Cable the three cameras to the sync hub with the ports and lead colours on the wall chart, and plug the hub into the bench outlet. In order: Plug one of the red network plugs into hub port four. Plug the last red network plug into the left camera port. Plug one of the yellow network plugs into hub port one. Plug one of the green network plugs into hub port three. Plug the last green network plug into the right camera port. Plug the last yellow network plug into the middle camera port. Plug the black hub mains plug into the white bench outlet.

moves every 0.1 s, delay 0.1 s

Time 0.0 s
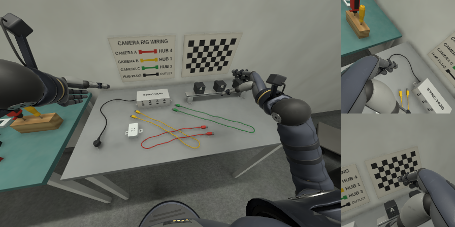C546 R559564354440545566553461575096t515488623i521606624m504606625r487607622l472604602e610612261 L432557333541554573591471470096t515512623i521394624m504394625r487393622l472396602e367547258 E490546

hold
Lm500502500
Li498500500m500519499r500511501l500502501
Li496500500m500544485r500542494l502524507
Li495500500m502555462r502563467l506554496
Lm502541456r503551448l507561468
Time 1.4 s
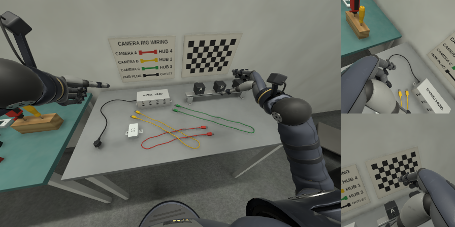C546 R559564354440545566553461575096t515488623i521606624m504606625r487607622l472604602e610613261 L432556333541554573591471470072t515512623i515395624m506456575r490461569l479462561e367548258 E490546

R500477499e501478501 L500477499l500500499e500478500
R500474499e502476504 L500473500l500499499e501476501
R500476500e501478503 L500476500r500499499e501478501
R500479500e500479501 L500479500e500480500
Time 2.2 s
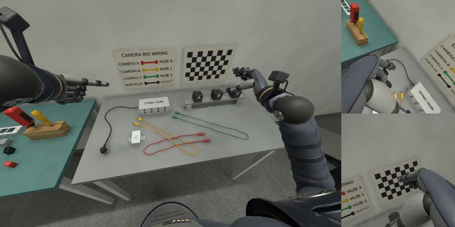C546 R559562354440545566553461575096t515488623i521606624m504606625r487607622l472604602e611612262 L432555333541554573591471470072t515512623i515395624m506456575r490460566l479461560e367548259 E490546

R500481500e500480499 L500480500e500480499
R500481500e499481499 L500481500e500481500
R500479500e500480500 L500479500e500480500
R500479500e500479500 L500479499e500479500
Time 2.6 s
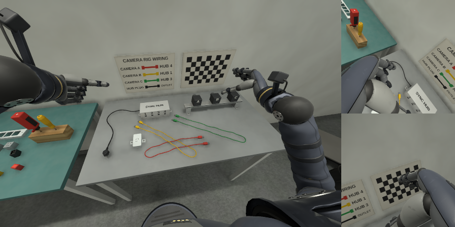C546 R559563354440545566553461575096t515488623i521606624m504606625r487607622l472604602e611612262 L432555333541554573591471470072t515512623i515395624m506456575r490460566l479461560e367548259 E490546

R500480500e500480499 L500479499e500479499
R500483499e499482497 L500482500e499481499
R500488499e497486495 L500488500e499484499
R500494500e498492496 L500495500
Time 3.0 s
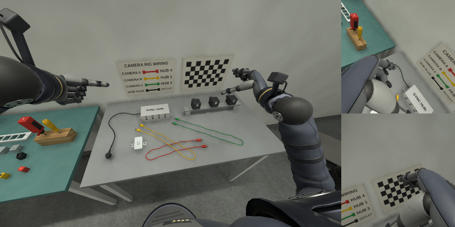C546 R559563354440545566553461575096t515488623i521606624m504606625r487607622l472604602e611612262 L432555333541554573591471470072t515512623i515395624m506456575r490460566l479461560e367548259 E490546

hold
hold
hold
L500499500
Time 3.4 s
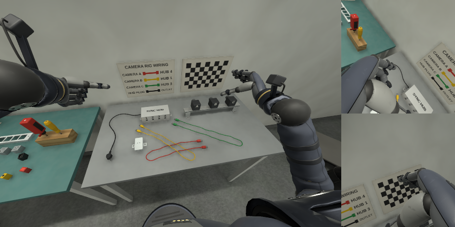C546 R559565354440545566553461575096t515488623i521606624m504606625r487607622l472604602e610612261 L432557333541554573591471470072t515512623i515395624m506456575r490460566l479461560e367547258 E490546

hold
B500500497
B500500491
B500500482
B500500474
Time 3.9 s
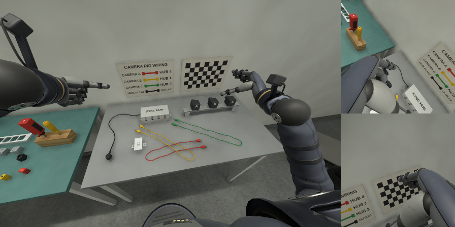C546 R559564354440545566553461575096t515488623i521606624m504606625r487607622l472604602e610612261 L432557333541554573591471470072t515512623i515395624m506456575r490460566l479461560e367547258 E490546

R502500500 B500500466
L502499500 B500500460
B500500453
R501499499 B500500446
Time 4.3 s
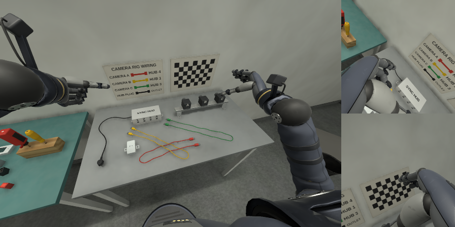C546 R559564354440545566553461575096t515488623i521606624m504606625r487607622l472604602e610612261 L432557333541554573591471470072t515512623i515395624m506456575r490460566l479461560e367547258 E490546

B500500440
L501500501 B500500436
B500500431
B500500426
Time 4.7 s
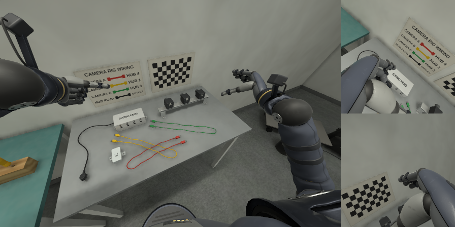C546 R559564354440545566553461575096t515488623i521606624m504606625r487607622l472604602e612612258 L433557333541554573591471470072t515512623i515395624m506456575r490460566l479461560e369547262 E490546

B500500423
R501500499 B500500421
B500500419
B500500417
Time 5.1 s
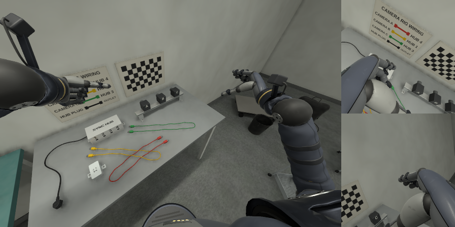C546 R559564354440545566553461575096t515488623i521606624m504606625r487607622l472604602e610612260 L433557333541554573591471470072t515512623i515395624m506456575r490460566l479461560e367547259 E490546

B500500417
B500500417
B500500418
B500500420
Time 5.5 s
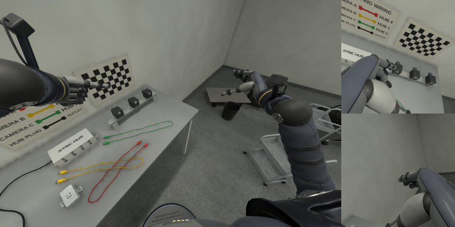C546 R559564354440545566553461575096t515488623i521606624m504606625r487607622l472604602e610612260 L433557333541554573591471470072t515512623i515395624m506456575r490460566l479461560e367547259 E490546

B500500423
B500500426
B500500431
B500500436
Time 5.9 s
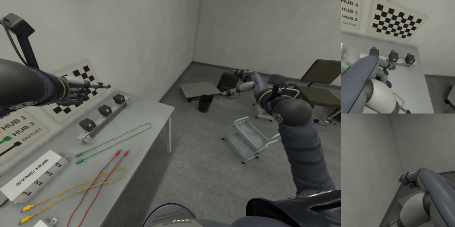C546 R559564354440545566553461575096t515488623i521606624m504606625r487607622l472604602e610612260 L433557333541554573591471470072t515512623i515395624m506456575r490460566l479461560e367547259 E490546

R499500500 B500500441
B500500446
B500500453
R499499500 L499500499 B500500460
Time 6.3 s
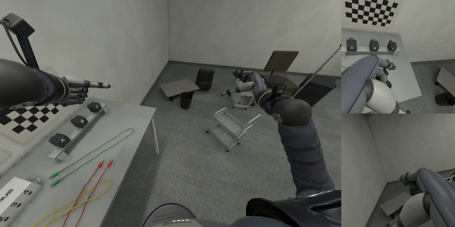C546 R559564354440545566553461575096t515488623i521606624m504606625r487607622l472604602e611612258 L433557333541554573591471470072t515512623i515395624m506456575r490460566l479461560e368547261 E490546

B500500467
B500500475
B500500483
R498500500 L498500499 B500500491
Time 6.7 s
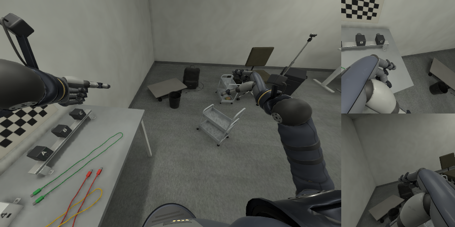C546 R559564354440545566553461575096t515488623i521606624m504606625r487607622l472604602e610612260 L432557333541554573591471470072t515512623i515395624m506456575r490460566l479461560e367547260 E490546

B502500497
B507500500
L500500501 B516500500
R500501503 B525500501
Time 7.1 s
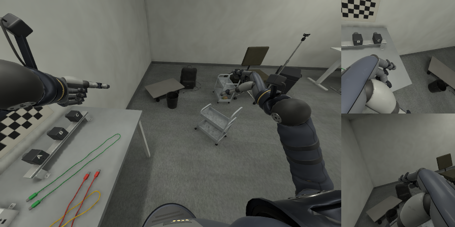C546 R559564354440545566553461575096t515488623i521606624m504606625r487607622l472604602e610612262 L432556333541554573591471470072t515512623i515395624m506456575r490460566l479461560e367547259 E490546

B534500501
B542500501
B549500500
B555500500
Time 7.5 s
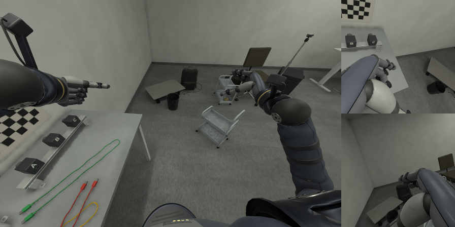C546 R559564354440545566553461575096t515488623i521606624m504606625r487607622l472604602e610612261 L432556333541554573591471470072t515512623i515395624m506456575r490460566l479461560e367547259 E490546

B560500500
B564500500
B567500500
B569500500
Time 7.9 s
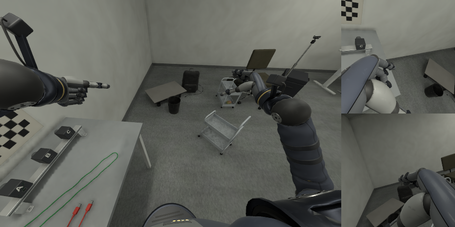C546 R559564354440545566553461575096t515488623i521606624m504606625r487607622l472604602e610612261 L432556333541554573591471470072t515512623i515395624m506456575r490460566l479461560e367547259 E490546

B569500500
B569500500
B567500501
B564500501
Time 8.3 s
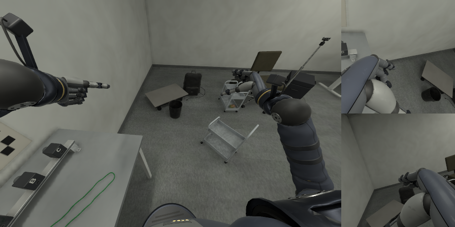C546 R559564354440545566553461575096t515488623i521606624m504606625r487607622l472604602e610612261 L432557333541554573591471470072t515512623i515395624m506456575r490460566l479461560e367547258 E490546

B559500500
B554500500
B548500500
B541500500
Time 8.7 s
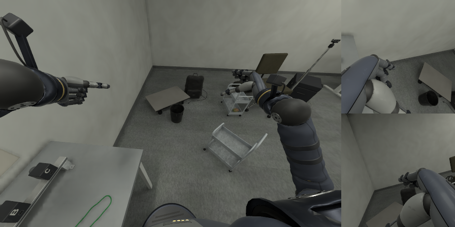C546 R559565354440545566553461575096t515488623i521606624m504606625r487607622l472604602e610612260 L432557333541554573591471470072t515512623i515395624m506456575r490460566l479461560e367547257 E490546

B533500500
B524500500
B516500500
hold
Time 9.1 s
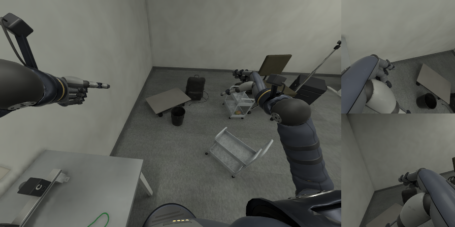C546 R559565354440545566553461575096t515488623i521606624m504606625r487607622l472604602e610612260 L432557332541554573591471470072t515512623i515395624m506456575r490460566l479461560e367547257 E490546

B501500504
B499500512
B500500522
R498500501 L498500500 B500500531
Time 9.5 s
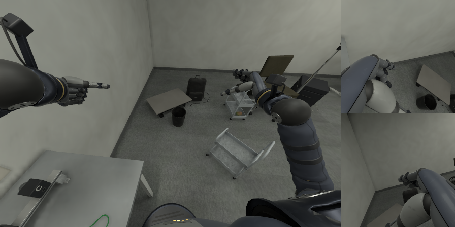C546 R559564354440545566553461575096t515488623i521606624m504606625r487607622l472604602e610612261 L432556333541554573591471470072t515512623i515395624m506456575r490460566l479461560e367547259 E490546

B500500539
R498500501 B500500547
B500500555
B500500562
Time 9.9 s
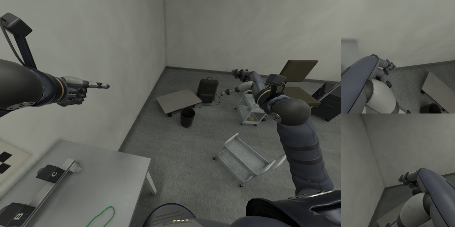C546 R558564354440545566553461575096t515488623i521606624m504606625r487607622l472604602e609612263 L432557332541554573591471470072t515512623i515395624m506456575r490460566l479461560e366547255 E490546

L499500499 B500500567
R499500501 B500500572
B500500576
R499500500 L500500499 B500500579
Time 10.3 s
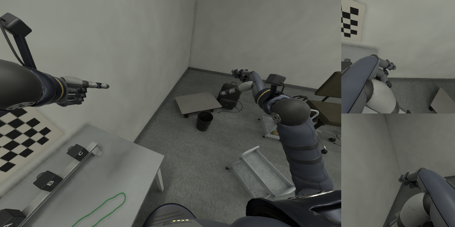C546 R558564354440545566553461575096t515488623i521606624m504606625r487607622l472604602e610612261 L432557332541554573591471470072t515512623i515395624m506456575r490460566l479461560e367547258 E490546

B500500580
B500500581
B500500581
B500500580
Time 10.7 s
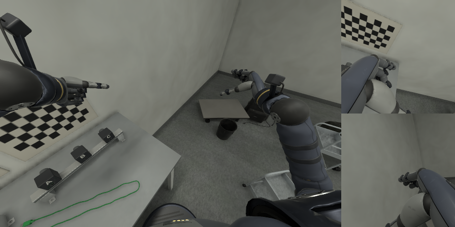C546 R558564354440545566553461575096t515488623i521606624m504606625r487607622l472604602e610612261 L432557332541554573591471470072t515512623i515395624m506456575r490460566l479461560e367547258 E490546

L500500500 B500500578
B500500574
B500500570
B500500564
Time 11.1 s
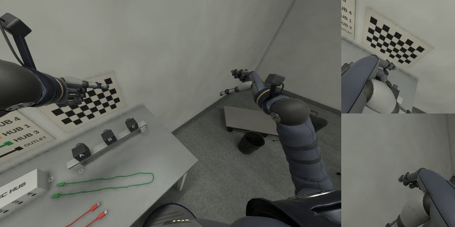C546 R558564354440545566553461575096t515488623i521606624m504606625r487607622l472604602e610612261 L432557332541554573591471470072t515512623i515395624m506456575r490460566l479461560e367547257 E490546

B500500558
B500500550
R501500499 B500500543
B500500535
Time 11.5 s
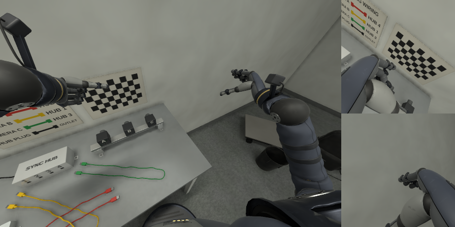C546 R558564354440545566553461575096t515488623i521606624m504606625r487607622l472604602e610612261 L432557332541554573591471470072t515512623i515395624m506456575r490460566l479461560e367547258 E490546

L501500500 B500500526
R501500500 L502500501 B500500516
R502500500 B500500507
hold
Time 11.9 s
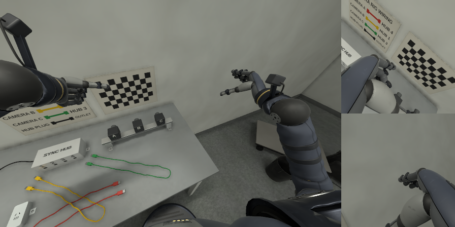C546 R558564354440545566553461575096t515488623i521606624m504606625r487607622l472604602e610612261 L432557332541554573591471470072t515512623i515395624m506456575r490460566l479461560e367547258 E490546

hold
hold
hold
hold
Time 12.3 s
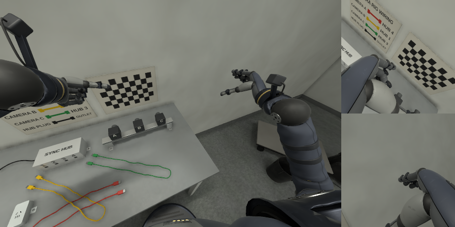C546 R558564354440545566553461575096t515488623i521606624m504606625r487607622l472604602e610612261 L432557333541554573591471470072t515512623i515395624m506456575r490460566l479461560e367547258 E490546

E514502
E541507
E575512
E604517
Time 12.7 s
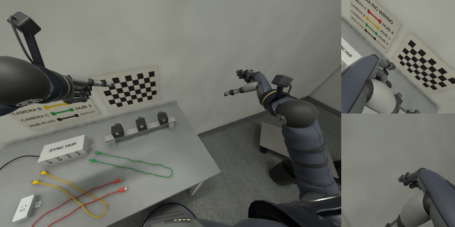C547 R562564352442545567555461574096t515488623i521606624m504606625r487607622l472604602e611612258 L435557334543554572590471467072t515512623i515395624m506456575r490460566l479461560e368547262 E491546

E621519
E621519
E604517
E571512
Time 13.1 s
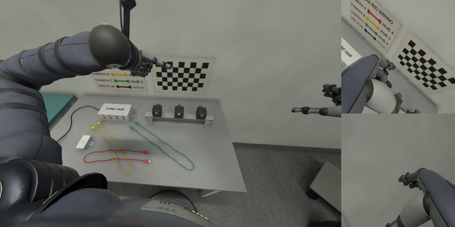C551 R608563314476545586581461544096t515488623i521606624m504606625r487607622l472604602e613610208 L486555352570554547568471432072t515512623i515395624m506456575r490460566l479461560e394546315 E516550

hold
hold
hold
hold
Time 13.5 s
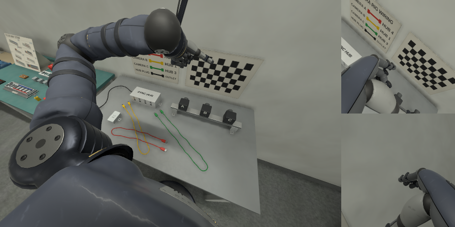C553 R629562278503545589590461517096t515488623i521606624m504606625r487607622l472604602e601609175 L523554350581554524544471415072t515512623i515395624m506456575r490460566l479461560e424545342 E534553

hold
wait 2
Le502507502
Le506516504
Le510522505
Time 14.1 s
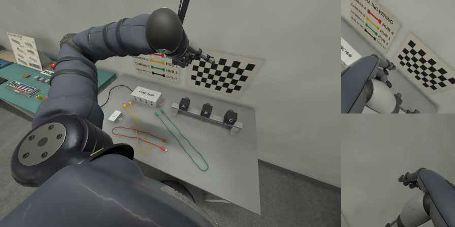C554 R629562277503545589591461516096t515488623i521606624m504606625r487607622l472604602e600609174 L524554350581554523543471415072t515512623i515395624m506456575r490460566l479461560e426546343 E534553

Le512523505
Le514525504
Le516525503
Le518526502
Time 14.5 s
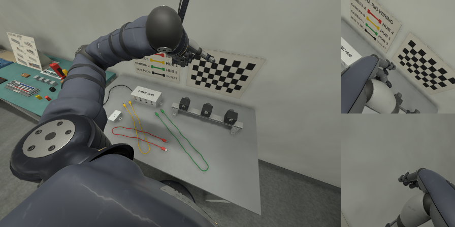C554 R629561276503545589591461516096t515488623i521606624m504606625r487607622l472604602e601609174 L524553350581554523543471415072t515512623i515394624m506456575r490460566l479461560e431555345 E534553

Le519527501
Le520527500
L500505502t500492501i500508501e512522498
L498513506t500488501i500511501e494518496
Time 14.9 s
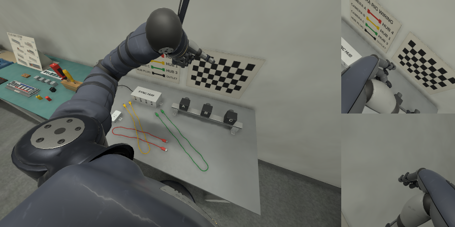C554 R629562276504545589591461516096t515488623i521606624m504606625r487607622l472604602e600609174 L524554350581554523543471415072t515512623i515394624m506456575r490460566l479461560e439567346 E534553

L495521511501502500500t500488501i500513501e476515492
L493528517502505501500t500487500i500513500e465515487
L491535522503508501500t500487500i500514500
L490540524503510501500t500487500i500513500
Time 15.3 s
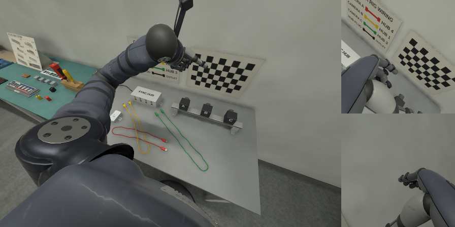C554 R629562277503545589591461516096t515488623i521606624m504606625r487607622l472604602e600609174 L522563355581555521541473413050t515498624i516410625m506456575r490460566l479461560e431574342 E534553

L487544521503511502500t500488500i500513500
L484545517504512502500t500489500i500511500
L480546512504512502500t500491500i500505500
L477546506504512502500t500502500
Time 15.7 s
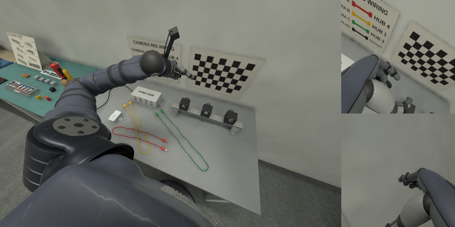C554 R629562276503545589591461516096t515488623i521606624m504606625r487607622l472604602e600609174 L518579363582556512529477407029t515484624i516425625m506456575r490460566l479461560e409576331 E534553

L475546501504511502500t501491498i501512497m500500498r500500498l500500499
L474545497504511502500t500498500i499502500m500500499r500500499l501500500
L479535494503510501500t501487498i501511498m500500499l500500499
L487521495501506501500t502474492i503522492m500500497r500500497l500500497
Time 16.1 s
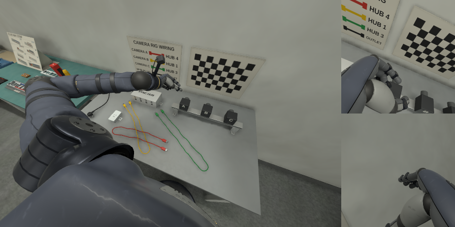C554 R629562277503545589590461516096t515488623i521606624m504606625r487607622l472604602e600609174 L507601364581558499510485402015t516475624i516435624m506456573r490460565l479461559e393565320 E534553

L493510497501503501500t499502501i499496501m500500501r500500501l500500501
L495507497501502500500i498487503l500500501
L495508497500502500500m500500502r500500502
L495508497500502501500m500500501
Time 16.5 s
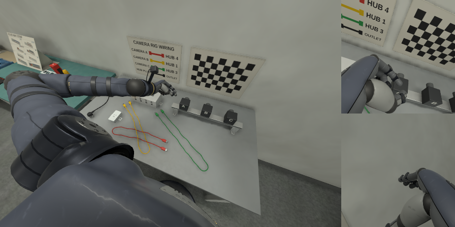C554 R629562276503545589591461516096t515488623i521606624m504606625r487607622l472604602e600609174 L503608362581559495504487401009t515470624i516436625m506456574r490460565l478461559e390559317 E534553

L494507498501502501500
L494507498501502500500
L495507497501502500500
L495507497500502501500
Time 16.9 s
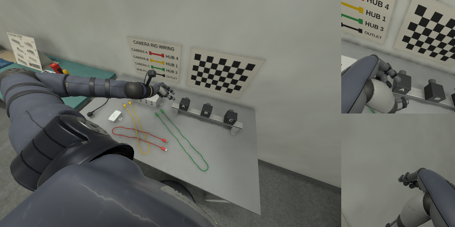C554 R629562276503545589591461516096t515488623i521606624m504606625r487607622l472604602e600609174 L500611361580559493501488401018t515476625i515430625m506456574r490460566l478461559e389557317 E534553

L495507497500502501500
L498507496501503500500
L500506495501503500500e500501500
Re502501501 L498506496500502500500e495513492
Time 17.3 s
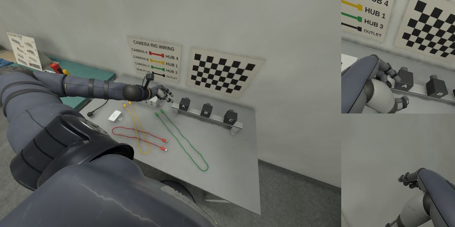C554 R629562277503545589591461516096t515488623i521606624m504606625r487607622l472604602e600609174 L499614360579560491497489401018t515476625i515430625m506456574r490460566l478461559e388556316 E534553

Re501500501 L494505498500501500500e492515488
Re500500500 L492504499501501500500e491518485
L493504498e490523483
Re498499499 L494504496502501499500e489528481
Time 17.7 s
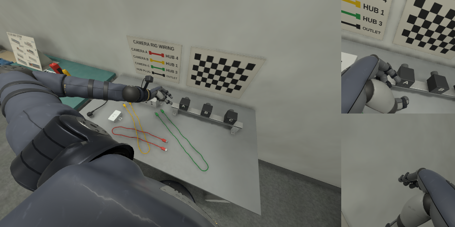C554 R629561277503545589591461516096t515488623i521606624m504606625r487607622l472604602e601609174 L497617359578561488495488401018t515476625i515430625m506456574r490460566l478461559e388555316 E534553

Re494497497 L494501495501502499500e488525479
Re489495496 L494500494e488523478
Re489496496 L496505491500503498500e490528479
Re489496496 L498507489500504497500e491530480
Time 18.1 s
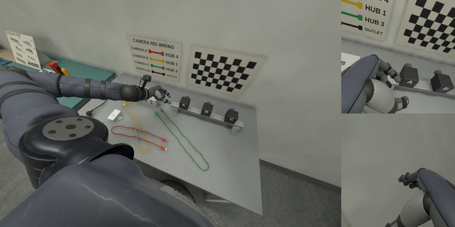C554 R629559276504545589591461516096t515488623i521606624m504606625r487607622l472604602e603607175 L494615359577563490495490401018t515476625i515430625m506456575r490460566l478461559e386554313 E534553

Re489496496 L500510488500504497500e492530481
Re490496496 L501511488500505497500e494528484
Re490496496 L502511489500505498500e495525486
Re490496496 L499511491500504499500e497520487
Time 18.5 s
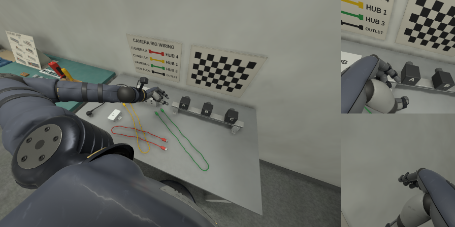C554 R629559276503545589591461516096t515488623i521606624m504606625r487607622l472604602e603607175 L492617357577562488492491401018t515476625i515430625m506456575r490460566l478461559e384558309 E534553

Re490496496 L489519488501506501500e493516481
Re490496496 L479530481503510502500e491514475
Re490496496 L475536476504511502500e491510475
Re490496496 L475536473504512501500e494504482
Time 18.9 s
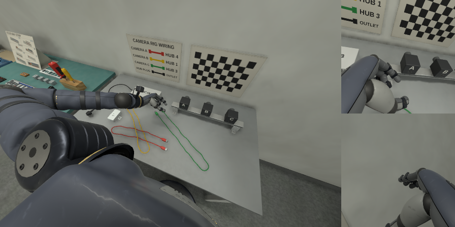C554 R629559276503545589591461516096t515488623i521606624m504606625r487607622l472604602e603607175 L487625351575563481481493402018t515476625i515430625m506456575r490460566l478461559e381562303 E534553

Re490496496 L477537473504512501500e497501489
Re490496496 L480537473504511502500e500502495
Re490496496 L485537474504509501500e501508497
Re490496496 L490536476504507499500e502515496
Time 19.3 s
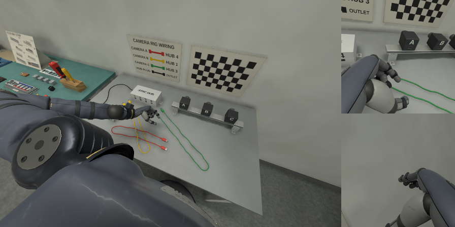C554 R629559277503545589590461516096t515488623i521606624m504606625r487607622l472604602e603607175 L476640339568567471464496407018t515476625i515430625m506456575r490460566l478461559e379560300 E534553

Re490496496 L493537480504505500500e504520501
Re490496496 L500531487502503499500e519508529
Re490496496 L505519495e512511517
Re490496496 L503508499e482533460
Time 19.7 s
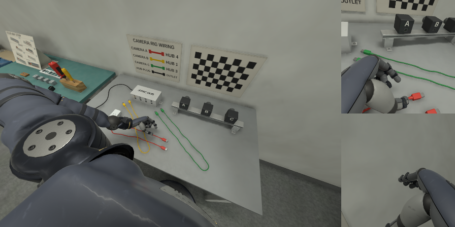C554 R629559277504545589591461516096t515488623i521606624m504606625r487607622l472604602e603607175 L472651331565569469458499409018t515476625i515430625m506456575r490460566l478461559e386557313 E534553

Le472540437
L495510499
hold
hold
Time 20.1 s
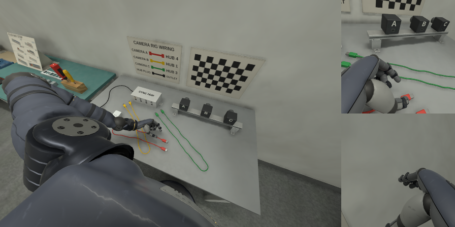C554 R629562277503545589591461516096t515488623i521606624m504606625r487607622l472604602e600610174 L480655327564566461448500415018t515476625i515430625m506456575r490460566l478461559e390561317 E534553

hold
hold
hold
hold
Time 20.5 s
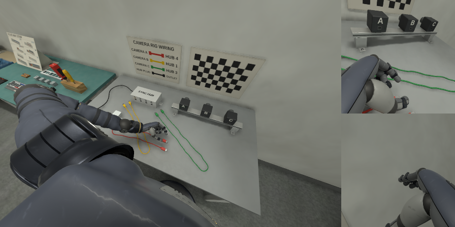C554 R629562276503545589591461516096t515488623i521606624m504606625r487607622l472604602e600609174 L487656322565562456444500417018t515476625i515430625m506456575r490460566l478461559e388570313 E534553

hold
hold
hold
hold
